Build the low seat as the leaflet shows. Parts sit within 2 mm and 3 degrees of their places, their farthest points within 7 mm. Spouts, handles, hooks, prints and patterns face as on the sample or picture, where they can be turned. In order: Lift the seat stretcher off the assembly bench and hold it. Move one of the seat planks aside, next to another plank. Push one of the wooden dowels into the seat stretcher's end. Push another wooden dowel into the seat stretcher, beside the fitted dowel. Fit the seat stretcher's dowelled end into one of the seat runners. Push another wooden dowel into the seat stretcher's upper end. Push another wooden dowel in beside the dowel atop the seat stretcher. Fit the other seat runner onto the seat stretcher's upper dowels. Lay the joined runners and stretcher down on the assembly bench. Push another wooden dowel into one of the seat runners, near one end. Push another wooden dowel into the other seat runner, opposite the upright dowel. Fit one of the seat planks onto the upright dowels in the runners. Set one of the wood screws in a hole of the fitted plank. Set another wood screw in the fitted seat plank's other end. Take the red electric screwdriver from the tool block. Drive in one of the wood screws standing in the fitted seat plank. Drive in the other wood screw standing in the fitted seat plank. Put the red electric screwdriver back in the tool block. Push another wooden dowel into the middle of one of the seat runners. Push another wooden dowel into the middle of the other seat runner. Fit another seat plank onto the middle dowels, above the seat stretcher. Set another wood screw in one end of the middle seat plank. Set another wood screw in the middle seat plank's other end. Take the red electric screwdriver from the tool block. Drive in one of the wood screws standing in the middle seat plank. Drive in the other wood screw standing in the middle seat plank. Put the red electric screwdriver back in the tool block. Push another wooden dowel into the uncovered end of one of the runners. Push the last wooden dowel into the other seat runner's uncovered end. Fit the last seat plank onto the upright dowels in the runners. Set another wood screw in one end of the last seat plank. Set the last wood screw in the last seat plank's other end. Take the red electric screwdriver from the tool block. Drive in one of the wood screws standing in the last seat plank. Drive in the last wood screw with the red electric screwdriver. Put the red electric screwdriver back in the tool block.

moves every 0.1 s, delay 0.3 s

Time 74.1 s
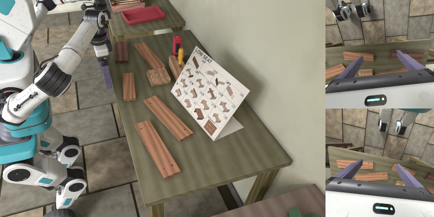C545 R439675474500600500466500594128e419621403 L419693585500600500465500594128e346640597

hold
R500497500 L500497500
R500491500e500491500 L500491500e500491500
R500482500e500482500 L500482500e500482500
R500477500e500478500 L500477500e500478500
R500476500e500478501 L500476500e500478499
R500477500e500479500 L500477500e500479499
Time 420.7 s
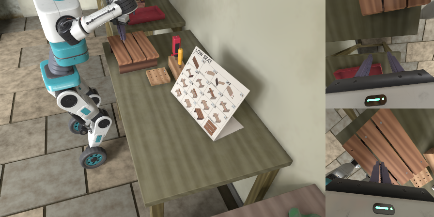C545 R437711624508599514588499453006e459622546 L441711709500600500406500465057e367631713

R463501532
R472500524
R483500515
R492500507
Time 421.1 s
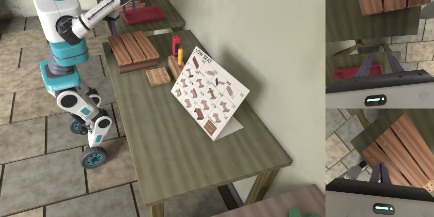C545 R420712639508599514588499453006e453620566 L441711709500600500406500465057e367631713

hold
hold
hold
hold
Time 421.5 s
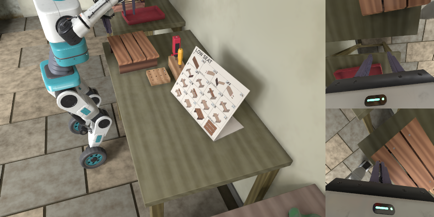C545 R413712645508599515588500453006e447620576 L441711709500600500406500465057e367631713

R502508502
R503515504
R502514504
R501509502
R500507500
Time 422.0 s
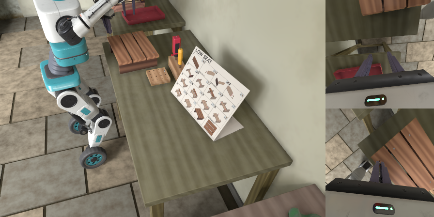C545 R413712645508598515588500453006e448621576 L441711709500600500406500465057e367631713

R500506500
R500504500
hold
hold
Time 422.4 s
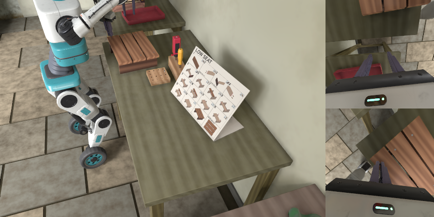C545 R414718646508599515588500453006e448624578 L441711709500600500406500465057e367631713

hold
R500506500
R500512500500500500510
R500509500
hold
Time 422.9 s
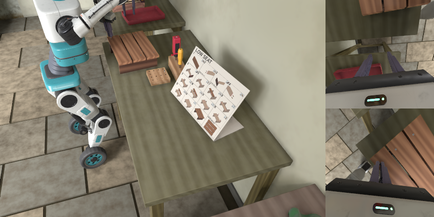C545 R414719646508599515588500453006e448624578 L441711709500600500406500465057e367631713

hold
hold
hold
R500499500
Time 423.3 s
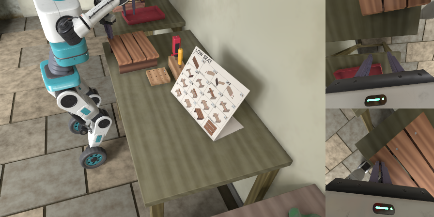C545 R414722646508599515588500453008e448626579 L441711709500600500406500465057e367631713

R500491500
R502483498
R513483490
R525488480
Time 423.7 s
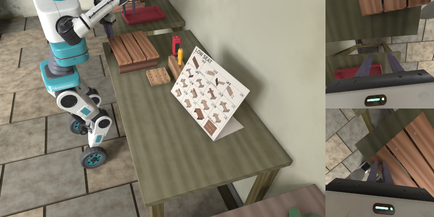C545 R414721646508599515588500453016e448626579 L441711709500600500406500465057e367631713

R535494472
R540500468
R542502467e516501456
R542502467
